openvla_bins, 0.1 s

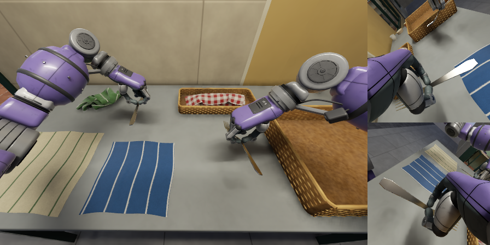R 156 55 398, -5 70 71, -100 3 -9, 0, tips 18 36 106, 19 53 107, 6 44 64, -10 42 58. L -161 -66 514, 5 70 72, -100 3 4, 0, tips 17 -36 106, 19 -53 108, 7 -45 64, -10 -42 58. Base. Head 6 46. Camera 465, 0 -70 -72

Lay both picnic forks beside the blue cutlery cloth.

128 128 128 128 128 128 0 128 128 128 128 128 128 128 128 128 128 128 128 128 128 128 128 128 128 0 128 128 128 128 128 128 128 128 128 128 128 128 123 139 129 128 128
